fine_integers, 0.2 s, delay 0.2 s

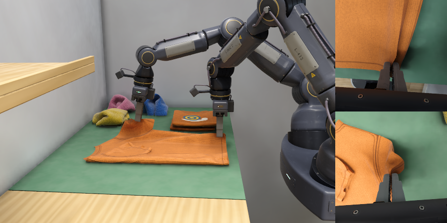R 663 -163 856, 16 0 -99, 0 -100 0, 3. L 375 -115 819, 0 0 -100, 0 -100 0, 4. Base. Camera 404 1041 1192, 12 -96 -25, -99 -12 -2
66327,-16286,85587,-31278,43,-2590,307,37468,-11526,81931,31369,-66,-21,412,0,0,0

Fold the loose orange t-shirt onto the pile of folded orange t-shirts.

66232,-12790,87475,-31282,34,-2582,65,37458,-10377,82496,30724,-76,-94,109,-15,5,-2
